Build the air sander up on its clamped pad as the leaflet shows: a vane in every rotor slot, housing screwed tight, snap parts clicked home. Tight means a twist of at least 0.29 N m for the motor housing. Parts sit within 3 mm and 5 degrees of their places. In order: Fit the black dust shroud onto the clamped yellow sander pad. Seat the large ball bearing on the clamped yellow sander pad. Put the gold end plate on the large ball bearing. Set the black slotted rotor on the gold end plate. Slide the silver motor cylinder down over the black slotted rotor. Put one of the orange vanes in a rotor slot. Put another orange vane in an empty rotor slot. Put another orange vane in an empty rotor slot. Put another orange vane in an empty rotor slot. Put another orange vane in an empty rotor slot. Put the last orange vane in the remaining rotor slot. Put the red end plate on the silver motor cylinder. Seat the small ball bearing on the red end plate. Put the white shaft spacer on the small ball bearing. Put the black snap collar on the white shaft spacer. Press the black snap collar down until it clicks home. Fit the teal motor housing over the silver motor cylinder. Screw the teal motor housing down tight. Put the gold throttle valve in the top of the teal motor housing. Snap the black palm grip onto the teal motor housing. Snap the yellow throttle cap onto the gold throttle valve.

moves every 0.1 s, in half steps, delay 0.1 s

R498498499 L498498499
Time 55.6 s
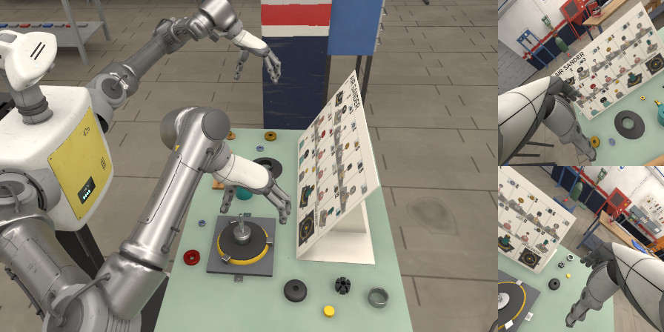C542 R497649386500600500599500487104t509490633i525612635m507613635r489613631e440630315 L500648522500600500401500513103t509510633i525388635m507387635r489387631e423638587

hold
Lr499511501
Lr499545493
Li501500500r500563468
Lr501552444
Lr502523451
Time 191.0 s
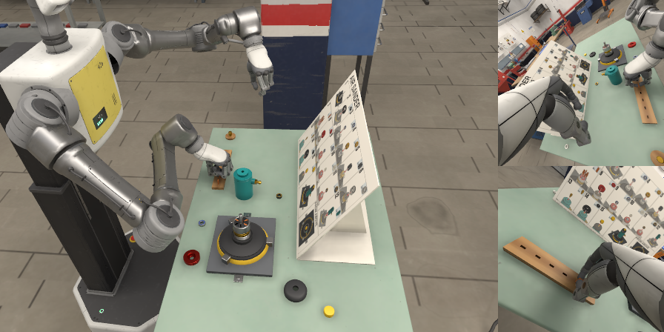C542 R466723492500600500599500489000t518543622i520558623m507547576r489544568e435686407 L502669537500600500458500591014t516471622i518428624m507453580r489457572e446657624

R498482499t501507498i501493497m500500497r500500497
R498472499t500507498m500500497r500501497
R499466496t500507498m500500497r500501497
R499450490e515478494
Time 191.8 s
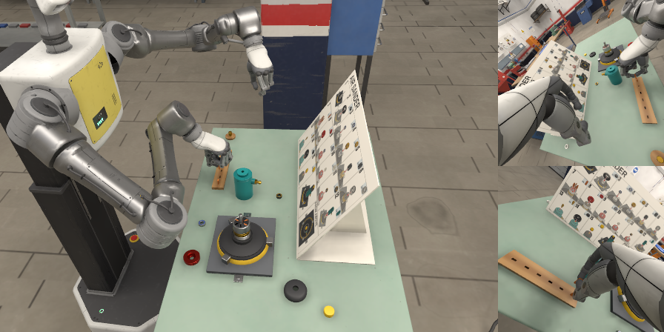C542 R467709488501600500599499489000t518543622i520558623m507547570r489545562e439680404 L502669537500600500458500591014t516471622i518428624m507453580r489457572e446657624

R521444412499502496500
R522456408499502496500e468456413
R523462403499502496500e459452409
R523468403500504498500e449456414
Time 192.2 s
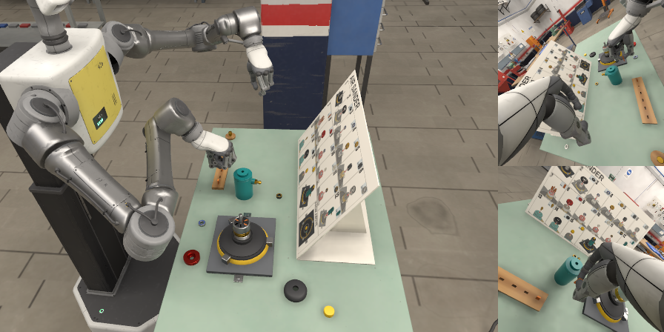C542 R473695469503600500599497488000t518543622i520558623m507549568r489546561e434671388 L502669537500600500458500591014t516471622i518428624m507453580r489457572e446657624

R523472401500504498500e442456416
R525474401499502496500
R525476401500502494500
R525478401501504496500
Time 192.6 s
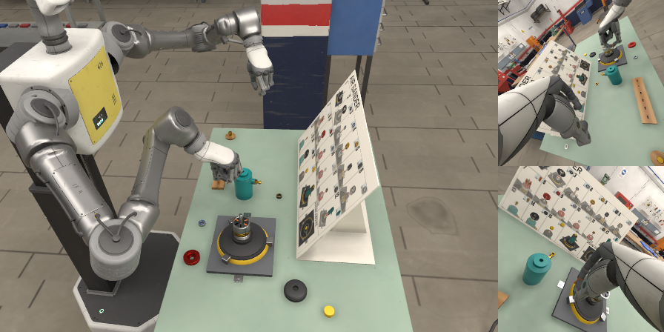C542 R477690450505600499599495486000t518543622i520558623m507549568r489546561e422661370 L502669537500600500458500591014t516471622i518428624m507453580r489457572e446657624

R525480401
R522488408499502496500
R518496417e444466465
R515506436
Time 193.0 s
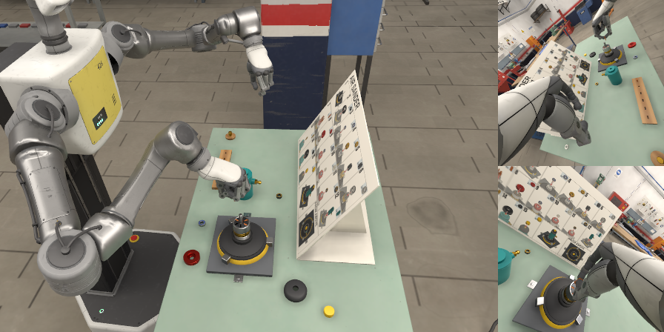C542 R484685427507600499598493484000t518543622i520558623m507549568r489546561e407652357 L502669537500600500458500591014t516471622i518428624m507453580r489457572e446657624

R510518456
R505532478
R500540494
R498538500
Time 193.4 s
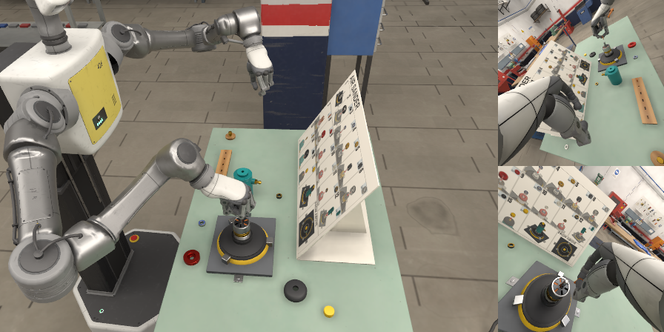C542 R487689416508600499598492484000t518543622i520558623m507549568r489546561e399650353 L502669537500600500458500591014t516471622i518428624m507453580r489457572e446657624

R498528500
R498516500
hold
hold
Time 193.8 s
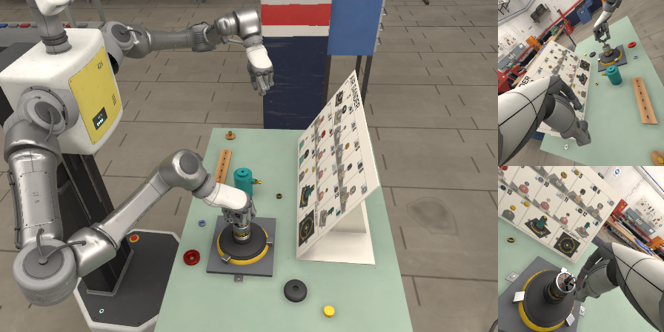C542 R487696416508600499598492484000t518543622i520558623m507549568r489546561e398654354 L502669537500600500458500591014t516471622i518428624m507453580r489457572e446657624

hold
hold
hold
R499498502
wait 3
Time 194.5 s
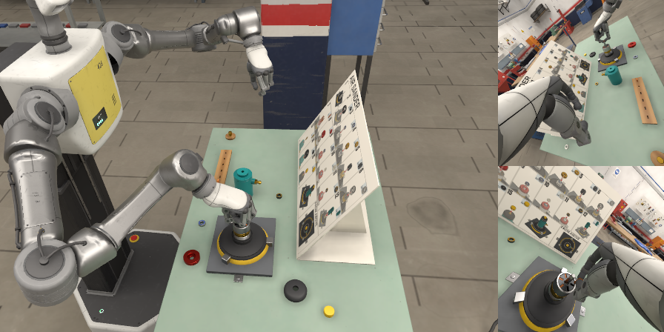C542 R487696417508600499598492484000t518543622i520558623m507549568r489546561e398655354 L502669537500600500458500591014t516471622i518428624m507453580r489457572e446657624

R497498503
R497500503500500502500
R497502503501500504500
R499504502
R499506502
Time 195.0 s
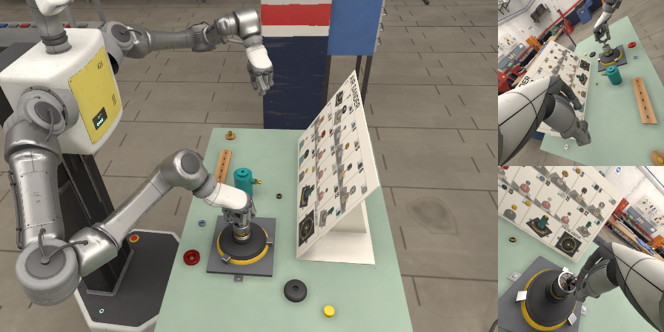C542 R487696417506600500598494484000t518543622i520558623m507549568r489546561e399655354 L502669537500600500458500591014t516471622i518428624m507453580r489457572e446657624

R498508500
R498508500
R498508500
R496508501
